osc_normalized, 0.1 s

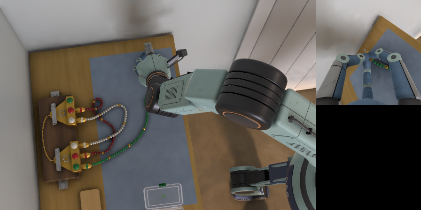R 393 -416 32, 9 -76 -64, -7 64 -76, 2, tips 0 -5 141, 11 2 143, -10 2 143. Base. Camera 429 124 1299, -4 -29 -96, -99 10 1

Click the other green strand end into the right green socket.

[0.017, 0.011, 0.017, 0.023, 0.019, 0.027, 0.88, 0.000, 0.000, 0.000, 0.000, 0.000, 0.000, 0.000, 0.000, 0.000, 0.000, 0.000, 0.000]
